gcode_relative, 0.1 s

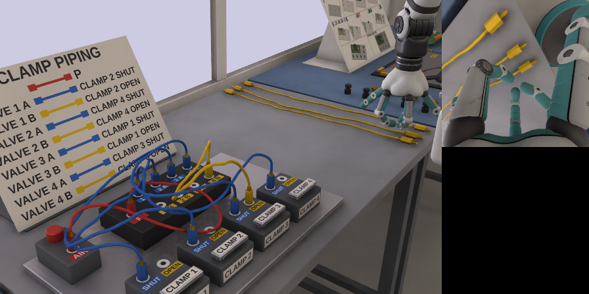R 389 -315 41, 0 0 -100, 0 100 0, 18, tips 0 -17 132, 111 -36 131, 10 14 133, -10 14 133, -112 -36 129. Base. Camera -2 843 558, 57 -69 -45, -77 -64 -1

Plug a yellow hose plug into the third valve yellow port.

G91 G1 X-0.2 Y1.2 Z-6.4 A-0.2 B-0.1 C0.0 S18.4
